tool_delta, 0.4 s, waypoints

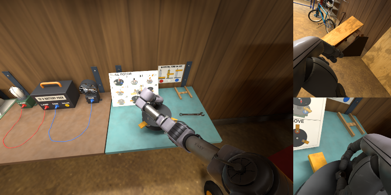R 68 730 644, 0 100 -1, 73 1 68, 7, tips 14 30 107, 22 60 109, 5 45 63, -12 42 57, -27 39 52. L -564 332 -273, -82 57 3, 3 0 100, 96, tips 15 12 123, 26 -105 124, 5 -106 125, -16 -106 122, -40 -102 103. Base. Head -58 45. Camera 854, 0 71 71, 100 0 0

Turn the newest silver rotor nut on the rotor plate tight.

R501501500500500396506t500496501i500505501m500499504r500499502l500499502 L499500499t500500500i500500500m500500500 B500500500
